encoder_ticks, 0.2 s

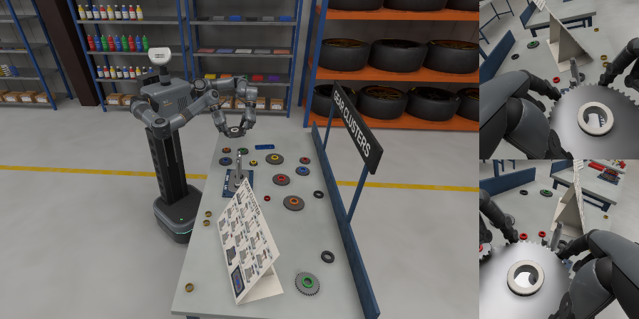R joints 81 28 -68 117 49 -114 143, 504 89 1118, 22 28 -93, 74 -67 -2, 61, tips 7 -6 123, 28 100 125, 6 45 64, -14 43 56. L joints 54 80 -40 116 100 -59 27, 556 165 1122, -20 -31 -93, -88 47 4, 61, tips 11 6 123, 28 -98 125, 6 -45 63, -14 -43 56. Torso joints 691. Base. Camera 1498 -822 1881, -57 58 -58, 71 70 0
2967,2362,1279,3376,2603,756,3674,61,7,-6,123,28,100,125,6,45,64,-14,43,56,2661,2956,1591,3372,3183,1372,2359,61,11,6,123,28,-98,125,6,-45,63,-14,-43,56,691,0,0,2048

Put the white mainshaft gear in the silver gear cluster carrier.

2971,2360,1284,3378,2601,761,3673,47,16,14,127,26,80,128,6,45,64,-13,43,56,2659,2961,1597,3388,3197,1374,2356,46,17,-9,127,25,-78,127,6,-45,63,-13,-43,57,692,1,0,2047
